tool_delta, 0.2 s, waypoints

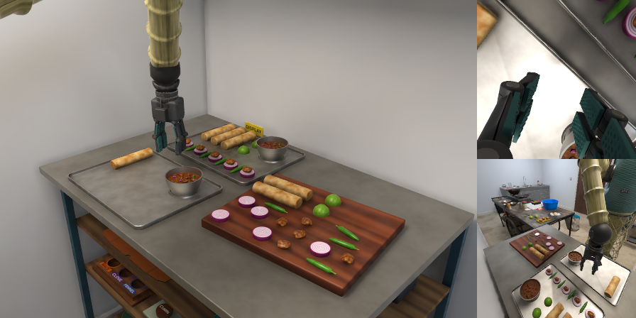R -202 547 1234, 1 100 0, 94 0 -34, 51. Base. Camera 639, 0 43 90, 100 0 0

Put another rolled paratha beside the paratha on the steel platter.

R495551500500499480500 B501500499
